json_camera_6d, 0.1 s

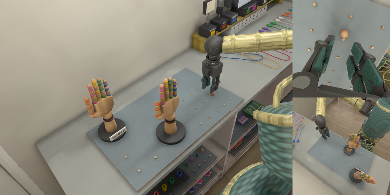R 319 -57 1176, 10 72 68, 64 48 -60, 36. Camera 892, -11 -72 -69
{"arm": {"position": [0.319, -0.057, 1.176], "rotation": [0.763, -0.499, 0.412, 0.638, 0.477, -0.604], "gripper": 0.036}}

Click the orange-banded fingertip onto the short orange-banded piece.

{"arm": {"position": [0.330, -0.046, 1.193], "rotation": [0.763, -0.502, 0.408, 0.638, 0.478, -0.604], "gripper": 0.036}}
